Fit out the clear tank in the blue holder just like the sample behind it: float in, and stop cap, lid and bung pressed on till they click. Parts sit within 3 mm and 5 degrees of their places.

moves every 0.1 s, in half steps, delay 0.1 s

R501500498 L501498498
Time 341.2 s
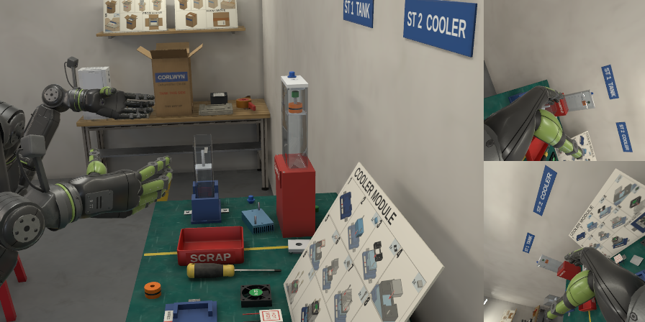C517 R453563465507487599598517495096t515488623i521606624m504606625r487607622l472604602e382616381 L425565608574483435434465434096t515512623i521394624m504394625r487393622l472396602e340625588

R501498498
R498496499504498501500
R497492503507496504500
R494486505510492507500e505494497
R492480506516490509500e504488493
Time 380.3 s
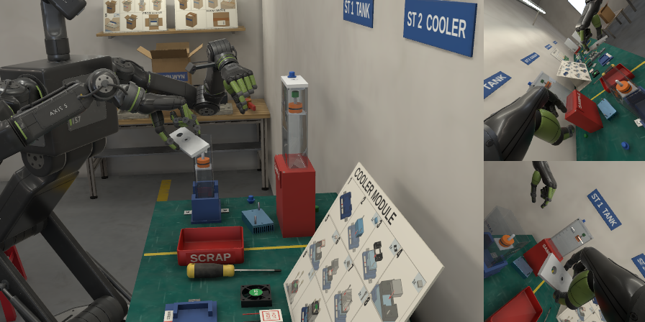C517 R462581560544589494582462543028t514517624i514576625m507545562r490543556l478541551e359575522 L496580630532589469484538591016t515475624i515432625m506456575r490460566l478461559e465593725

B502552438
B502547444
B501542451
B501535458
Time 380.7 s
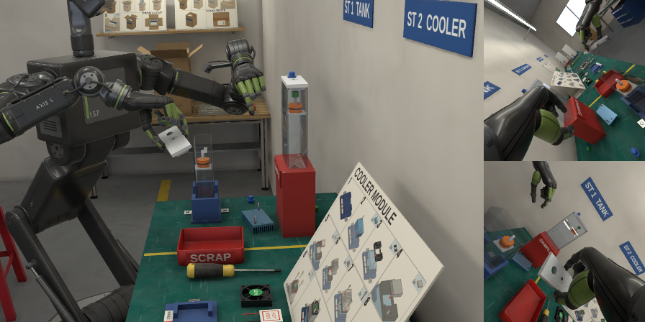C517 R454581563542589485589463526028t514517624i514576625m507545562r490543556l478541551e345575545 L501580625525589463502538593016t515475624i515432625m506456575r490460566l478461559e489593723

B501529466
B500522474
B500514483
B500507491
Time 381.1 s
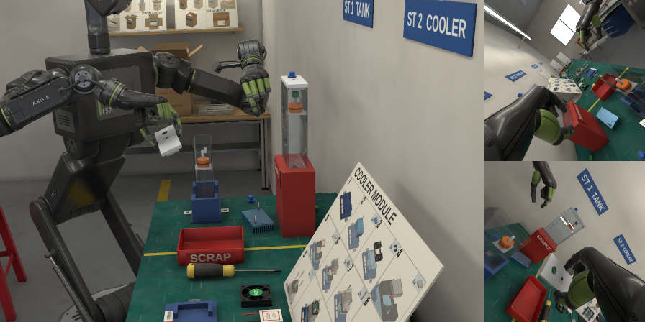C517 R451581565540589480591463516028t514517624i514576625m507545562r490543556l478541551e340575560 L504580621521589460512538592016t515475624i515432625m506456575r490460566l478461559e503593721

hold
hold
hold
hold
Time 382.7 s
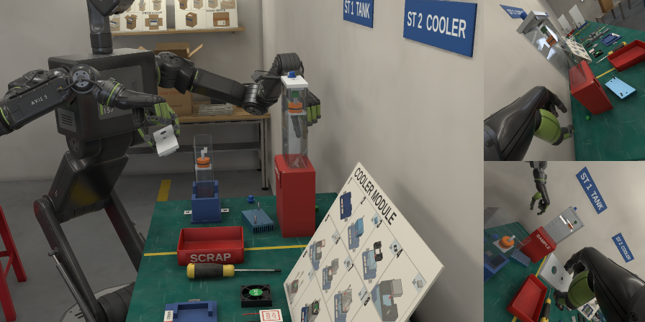C517 R450581565540589480592463515028t514517624i514576625m507545562r490543556l478541551e339575561 L536600626507599484470517594016t515475624i515432625m506456575r490460566l478461559e505593718

L522562436507478517500
L512568435508478515500
L507576444506480514500
L504580461503486509500
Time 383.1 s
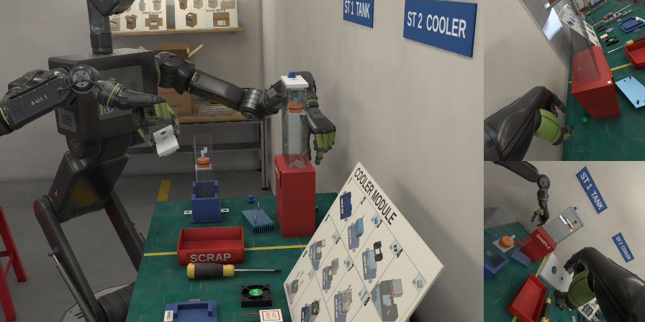C517 R450581565540589480592463515028t514517624i514576625m507545562r490543556l478541551e339575561 L542615613495600492452505587016t515475624i515432625m506456575r490460566l478461559e503594703

L503580478501490504500
L500564492499494502500
L498542499499498502500
L497518501
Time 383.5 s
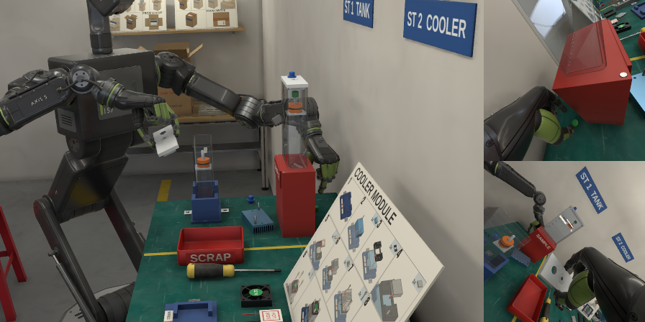C517 R450581565540589480592462515028t514517624i514576625m507545562r490543556l478541551e339575561 L543632607490599493445500583016t515475624i515432625m506456575r490460566l478461559e499599697

L497506501
hold
hold
L500498500
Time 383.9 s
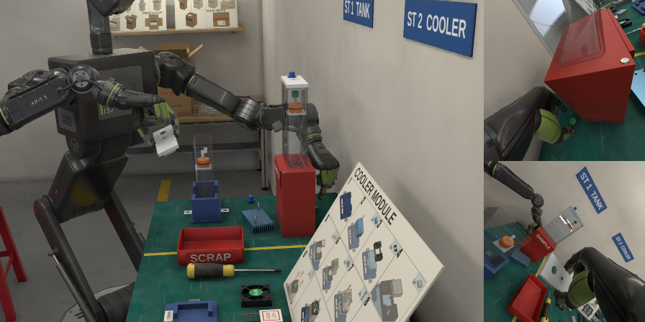C517 R450581565540589480592462515028t514517624i514576625m507545562r490543556l478541551e339575561 L543635607490599493445500583016t515475624i515432625m506456575r490460566l478461559e499600697

hold
hold
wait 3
L499498504
hold
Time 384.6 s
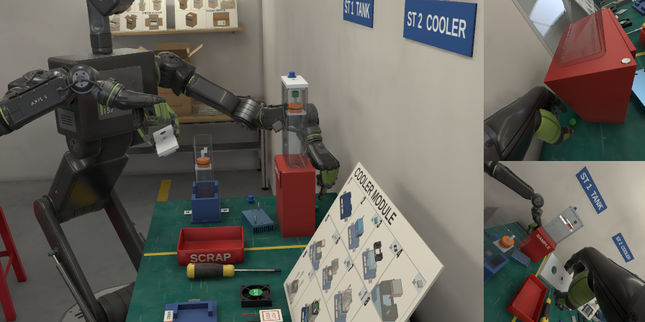C517 R450581565540589480592462515028t514517624i514576625m507545562r490543556l478541551e339575561 L543635607490599493445500583016t515475624i515432625m506456575r490460566l478461559e499600696

hold
hold
L501518503500498500500
L502538501
L500540500
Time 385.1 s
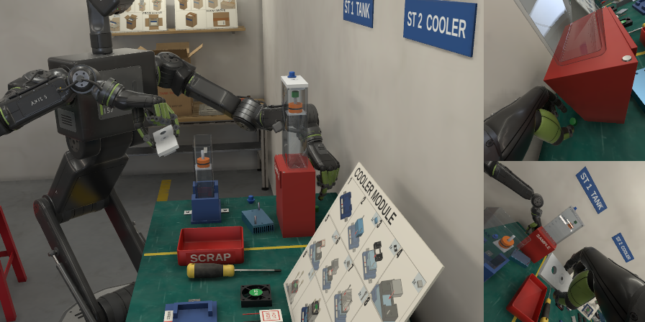C517 R450581565540589480591462515028t514517624i514576625m507545562r490543556l478541551e339575561 L543636607490599493444500583016t515475624i515432625m506456575r490460566l478461559e498601697

L497532501
L497518501
L499504502
hold
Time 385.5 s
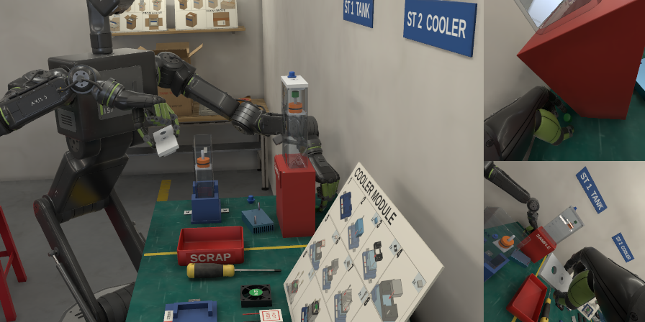C517 R450581565540589480592462515028t514517624i514576625m507545562r490543556l478541551e339575561 L543644607490599493444500583016t515475624i515432625m506456575r490460566l478461559e497603696

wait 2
Lt500495500i500504500
hold
Li500504500
Lt500496500i500504500
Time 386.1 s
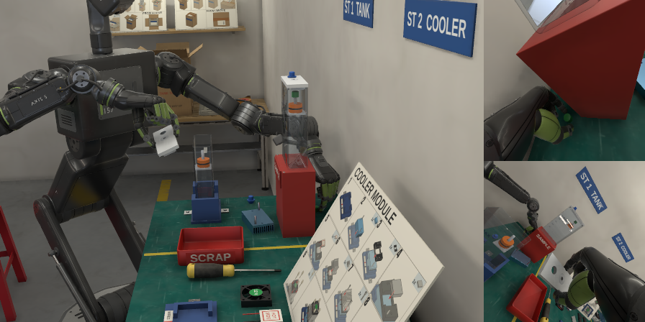C517 R450581565540589480592462515028t514517624i514576625m507545562r490543556l478541551e339575561 L543644607490599493444500583011t515471624i515434625m506456574r490460566l478461559e497603696

Li500504500
Lt500497500i500504500
Lt500496500i501504500
Lt500498499i500503499
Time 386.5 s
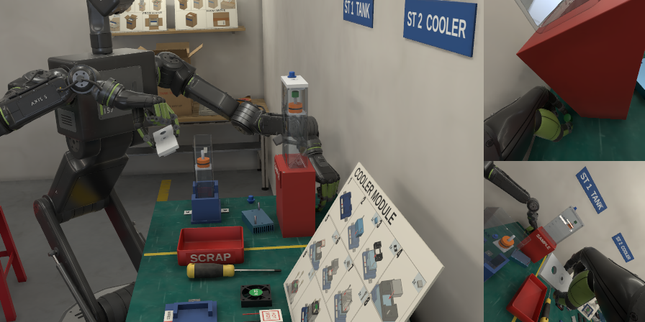C517 R450581565540589480592462515028t514517624i514576625m507545562r490543556l478541551e339575561 L543644607490599493444500583006t515468624i515438625m506456574r490460566l478461559e497603696

Lt501492497i502509497m500500498r500500498l501500499
Lt501485495i502514495m500500497r500500497l501500497
Lt502483495i503515495m500500497
Lm500500497r500500497l501500497
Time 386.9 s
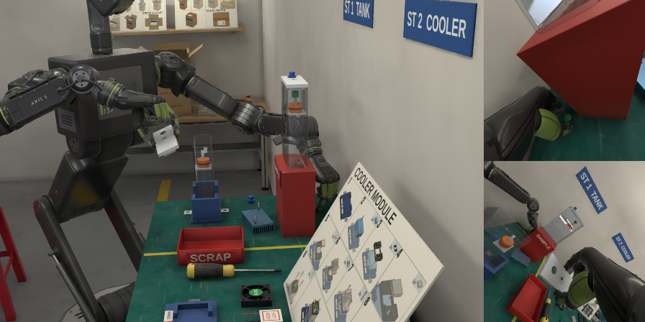C517 R450581565540589480592462515028t514517624i514576625m507545562r490543556l478541551e339575561 L544644607490599493444500583004t515467624i516440625m506456573r490460565l479461558e497603696

Lm500500497r500500497
Li502516494m500500497l501499498
Lm500500497r500500497l500500498
L497486501
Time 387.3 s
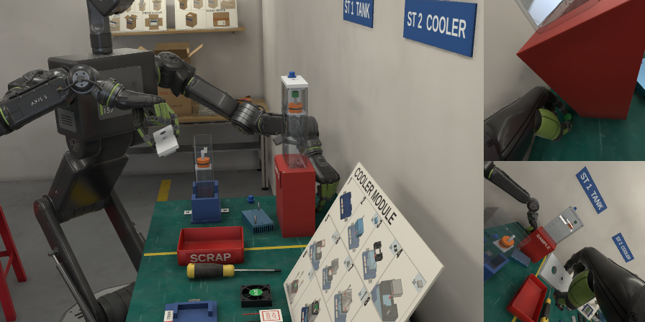C517 R450581565540589480592462515028t514517624i514576625m507545562r490543556l478541551e339575561 L543644607490599493444500583003t515465624i517439625m506456569r490460561l479460555e497603696

L497462501m500500497r500499497l500500498
Rt503521496 L499432502
L499410502500502500500m500500497r500499498l500499498
L497400501
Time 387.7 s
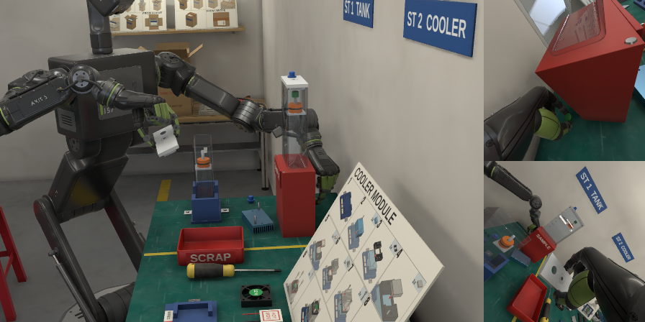C517 R450581565540589480592462515028t514517624i514576625m507545562r490543556l478541551e339575561 L543636607490599493444500583003t515466624i517440625m507456566r490459558l479460553e498601696

L497396501500502500500m500499498r500499499l500499499
L497394501
L499394502500502500500e516444482
L497394501t503485495m500500499r499499499l500499499e514440483
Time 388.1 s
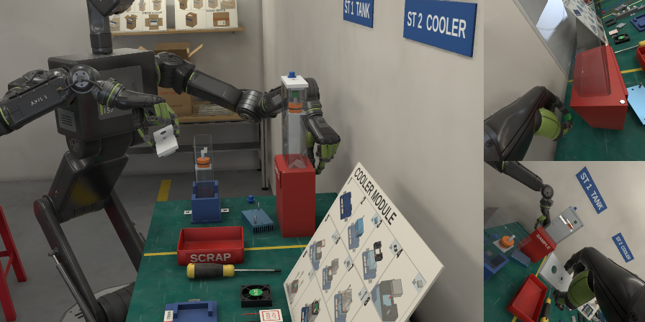C517 R450581565540589480592462515028t515517624i514576625m507545562r490543556l478541551e339575561 L543614607490599493445500583003t515466624i517440625m507455563r490459557l478459551e502592694

L494396506500502500500
L478402516500506500500
L461414530500508500500
Rt500521496 L444436545500510500500
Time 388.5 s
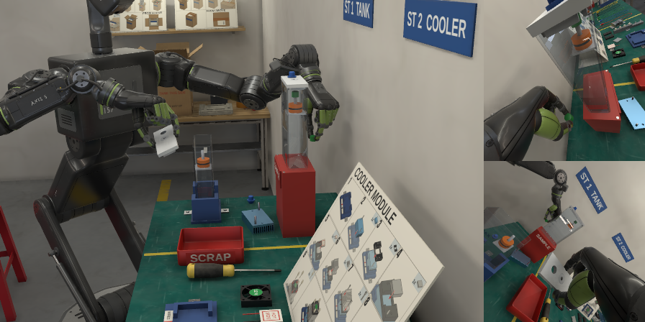C517 R450581565540589480592462515028t515517624i514576625m507545562r490543556l478541551e339575562 L541591608490599493447500585003t516466624i517440625m507455563r490458556l478458551e504580692

L428462557502514501500
L418484562502516501500
L414494559499518502500
L410498547499518502500
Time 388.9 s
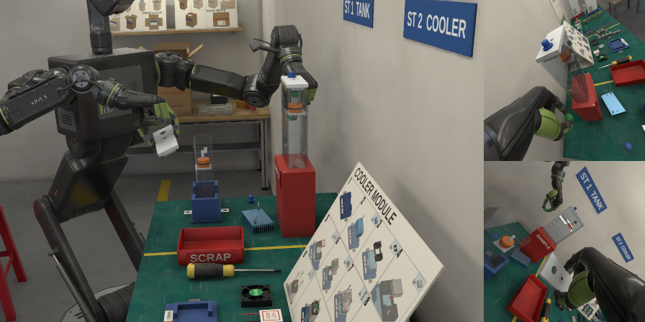C517 R450581565540589480591462515028t514517624i514576625m507545562r490543556l478541551e339575562 L526582620490599494455501589003t516466624i517440625m507455562r490458556l478458550e506582702

L402500532501518503500e500516527
L398502510501518503500
L398500485502520501500
L403500463502518501500
